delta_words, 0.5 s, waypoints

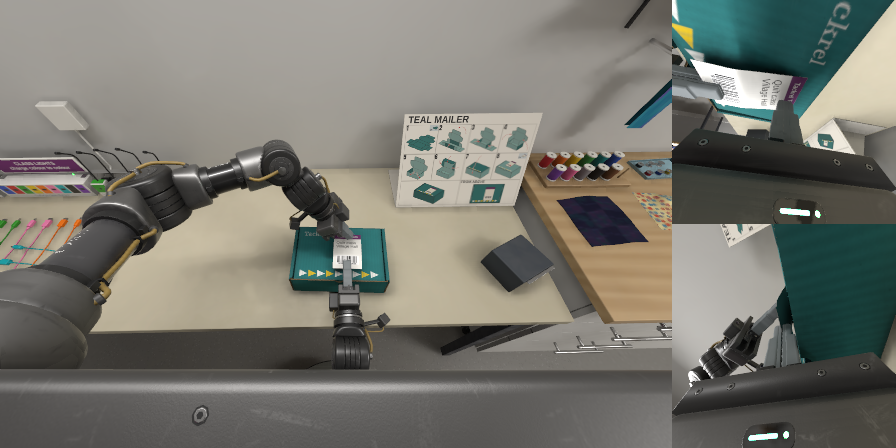R 29 602 288, -1 1 100, 0 100 -1, 0. L 34 591 377, 50 86 -2, 2 1 100, 0. Base. Head 0 55. Camera 702, 0 82 57, 100 0 0

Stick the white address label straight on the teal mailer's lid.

R right 0 L down 17 near 1 tipaway 0 B500500500
